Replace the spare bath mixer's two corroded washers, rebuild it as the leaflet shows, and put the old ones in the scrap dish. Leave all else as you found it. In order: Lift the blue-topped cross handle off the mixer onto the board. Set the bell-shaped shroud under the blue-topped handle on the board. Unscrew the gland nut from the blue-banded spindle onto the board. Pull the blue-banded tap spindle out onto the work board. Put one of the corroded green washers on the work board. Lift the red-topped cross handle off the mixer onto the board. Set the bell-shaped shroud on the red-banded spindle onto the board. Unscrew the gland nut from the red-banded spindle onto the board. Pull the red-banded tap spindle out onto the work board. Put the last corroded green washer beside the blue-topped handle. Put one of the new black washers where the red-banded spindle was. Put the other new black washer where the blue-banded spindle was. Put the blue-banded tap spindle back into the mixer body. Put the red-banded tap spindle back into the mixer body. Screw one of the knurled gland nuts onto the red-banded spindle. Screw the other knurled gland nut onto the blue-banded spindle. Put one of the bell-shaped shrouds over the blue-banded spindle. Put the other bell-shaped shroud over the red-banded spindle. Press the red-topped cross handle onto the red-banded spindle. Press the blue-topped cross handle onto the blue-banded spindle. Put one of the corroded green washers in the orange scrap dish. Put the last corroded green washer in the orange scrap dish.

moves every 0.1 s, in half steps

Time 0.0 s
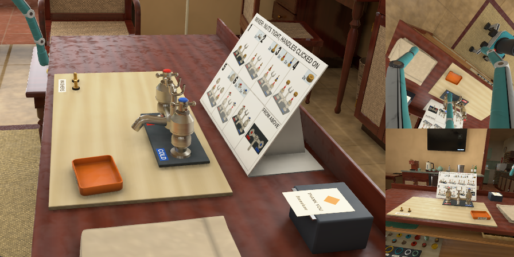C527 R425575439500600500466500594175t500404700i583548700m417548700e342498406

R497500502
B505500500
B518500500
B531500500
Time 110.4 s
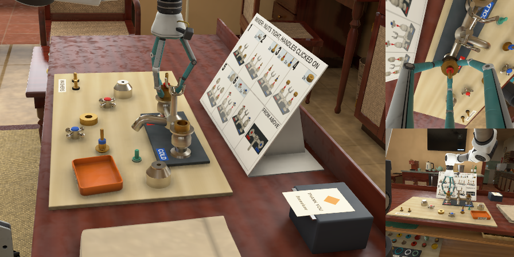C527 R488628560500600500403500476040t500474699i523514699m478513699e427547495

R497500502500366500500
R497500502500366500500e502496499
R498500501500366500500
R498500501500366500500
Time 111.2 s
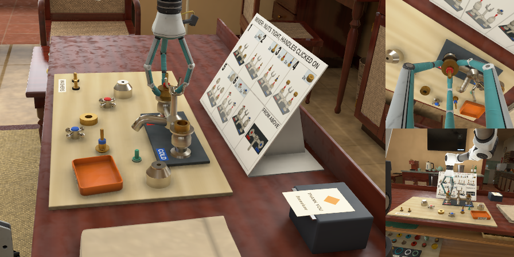C527 R488628560500600500532500405040t500474699i523514699m477513699e428544495

R498500501500366500500
R497500502500366500500
R497500502500366500500
R497500502500366500500
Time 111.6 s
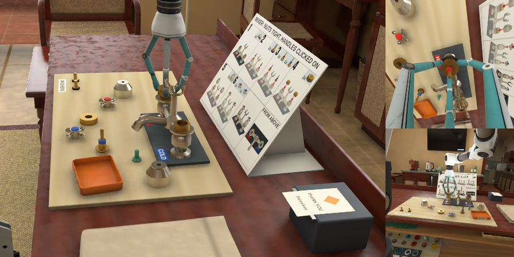C527 R488628560500600500592500460040t500474699i523514699m477513699e429542494

R497500502500366500500
R497502502500366500500
R497502502500390500500
R497502502500434500500
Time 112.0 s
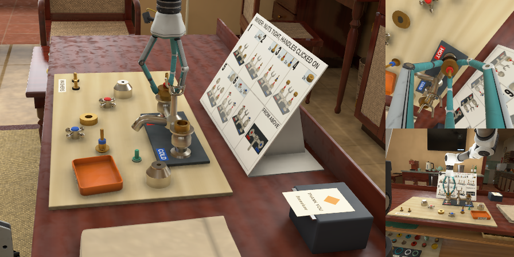C527 R488628560501600500594499533040t500474699i523513699m478513699e429540494

hold
hold
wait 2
R497496502
R497490502
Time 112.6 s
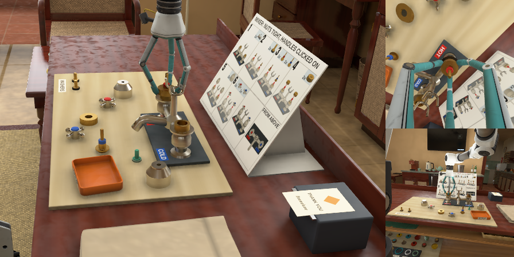C527 R488628560501600500592500539040t500473699i523513699m478513699e429540494

R497490502
R497492502500500500500
hold
hold
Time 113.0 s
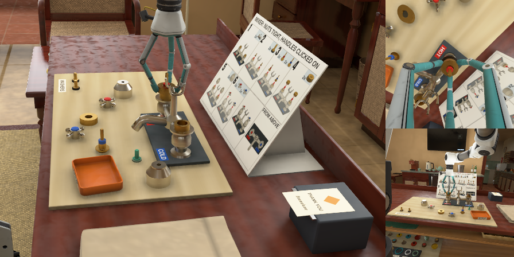C527 R488627560500600500592500539040t500473699i524513699m478513699e429539494

hold
R497490500
R497480500
R498464501
